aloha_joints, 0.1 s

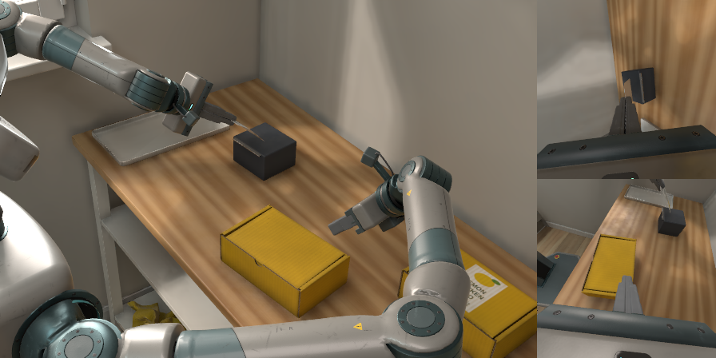R joints 103 46 -98 89 -49 67 -56, 652 -161 154, -2 64 -77, 100 3 0, 0. L joints 120 48 -121 120 -135 59 -1, 729 256 176, 82 -2 -57, -57 1 -82, 0. Torso joints 538. Base. Camera -185 -825 1034, 56 58 -59, 73 -68 3
[2.097, 0.841, -2.116, 2.091, -2.356, 1.028, -0.022, 0.00, 1.792, 0.810, -1.703, 1.551, -0.857, 1.169, -0.980, 0.00, 0.538, 0.000, 0.000, 0.000]

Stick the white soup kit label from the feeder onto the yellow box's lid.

[2.104, 0.841, -2.115, 2.095, -2.348, 1.033, -0.024, 0.00, 1.792, 0.810, -1.703, 1.551, -0.857, 1.169, -0.979, 0.00, 0.538, 0.000, 0.000, 0.000]
